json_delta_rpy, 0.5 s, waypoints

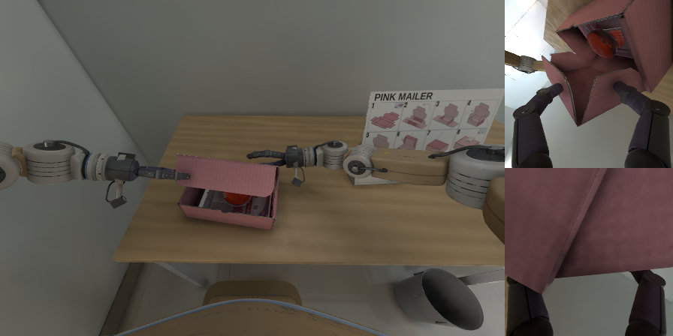R 482 -8 98, 8 98 -20, -40 22 89, 79, tips 0 -49 146, 0 47 147. L 378 180 159, 20 -89 -41, 62 44 -65, 71, tips 0 43 145, 0 -45 146. Base. Head 0 49. Camera 105 1 502, 65 0 -76, 0 -100 0

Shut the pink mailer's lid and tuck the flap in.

{"right": {"position": {"x": -10.8, "y": 15.1, "z": -1.7}, "rotation": {"roll": -3.5, "pitch": -4.6, "yaw": 4.0}, "thumb": {"thumb_x": 0.0, "thumb_y": 0.2, "thumb_z": 0.0}, "index": {"index_x": 0.0, "index_y": 0.3, "index_z": 0.0}}, "left": {"position": {"x": 1.7, "y": 0.9, "z": -3.2}, "rotation": {"roll": 0.7, "pitch": -10.9, "yaw": 2.9}, "grip": 0.54, "thumb": {"thumb_x": 0.0, "thumb_y": -0.3, "thumb_z": 0.1}, "index": {"index_x": 0.0, "index_y": 2.6, "index_z": 0.1}}, "head": {"pan": 0.1, "tilt": 0.0}}
